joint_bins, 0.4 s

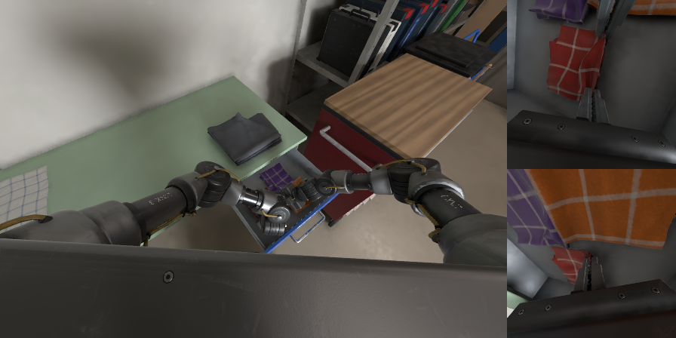R joints 56 26 -116 79 -18 -4 0, 447 -106 701, 7 51 -86, -69 -60 -41, 3. L joints 50 -14 -119 68 -68 -54 -51, 373 -28 704, 42 13 -90, -69 -60 -40, 3. Torso joints 833. Base. Head 3 58. Camera 119 3 1514, 53 3 -85, 5 -100 0

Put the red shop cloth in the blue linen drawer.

124 129 128 130 131 124 129 11 124 131 130 127 133 123 118 0 128 128 128 128 128 128
